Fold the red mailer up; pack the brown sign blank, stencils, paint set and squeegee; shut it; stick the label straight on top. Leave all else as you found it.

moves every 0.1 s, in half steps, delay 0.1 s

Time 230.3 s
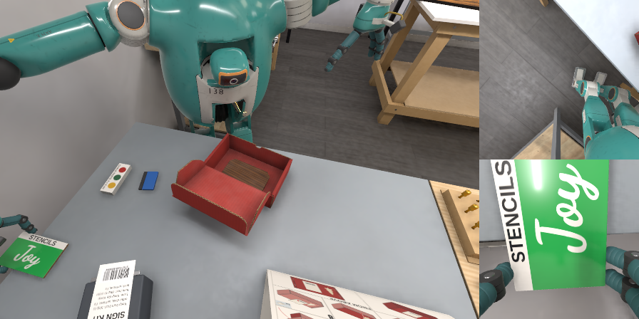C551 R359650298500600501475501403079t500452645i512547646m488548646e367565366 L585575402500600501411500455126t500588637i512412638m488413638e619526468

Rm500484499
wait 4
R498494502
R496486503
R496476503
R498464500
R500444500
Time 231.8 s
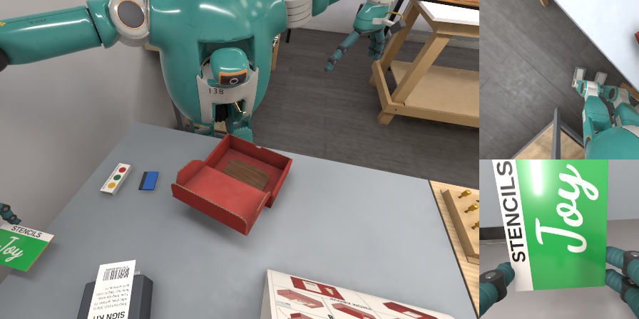C551 R359636298500600500475500403079t500452645i512547646m488548646e365557369 L585575403500600501411500455126t500588637i512412638m488413638e619526468

R505496503500496500500
R530480509500484500500
R558462519500470500500
R584452527500458500500e489452522
R601448532500448500500
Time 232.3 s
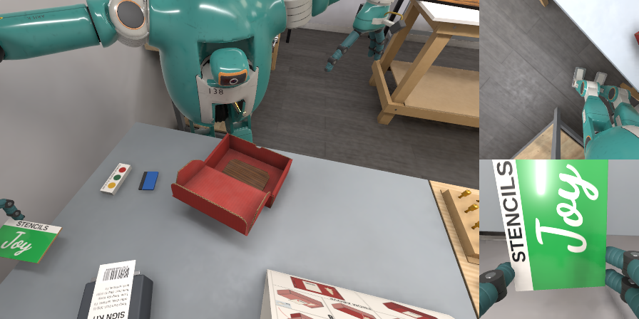C551 R365632300500600500487500401079t500452645i512547646m488547646e363553371 L585575402500600501411500455126t500588637i512412638m488413638e619526468

R610448536500444500500
R610446536500446500500
R609446534502446500500
R609448534502444500500
R611448534502444498500
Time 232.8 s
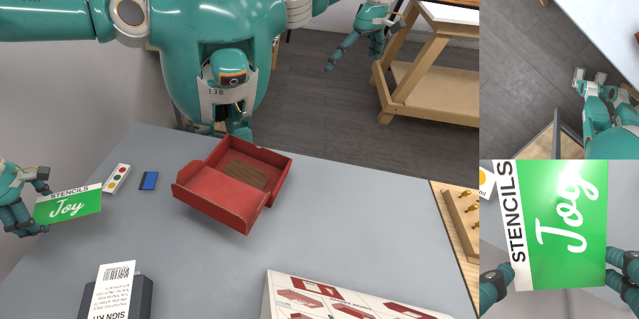C551 R397616310499600500542500409079t500452645i512547646m488547646e363543374 L585575403500600501411500455126t500588637i512412638m488413638e619526468

R611448534502444498500
R611454534502444500500e522510462
R613464536502444500500e532516450
R616476537502446500500
R618488537500446500500
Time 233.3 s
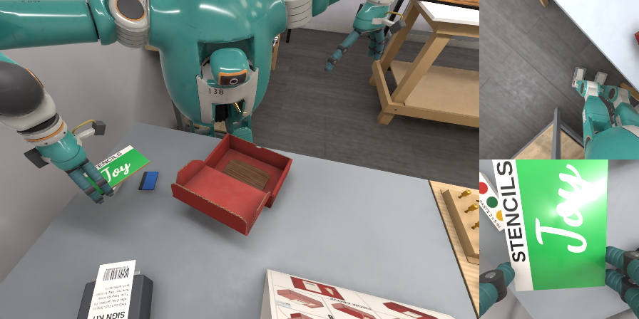C551 R425604319499600500580501440079t500452645i512547646m488547646e368545366 L585575403500600501411500455126t500588637i512412638m488413638e619526468

R620496537500446498500
R620498539502444498500
R620500539502444500500
R620500539500446500500
R620500539500446500500e606516442
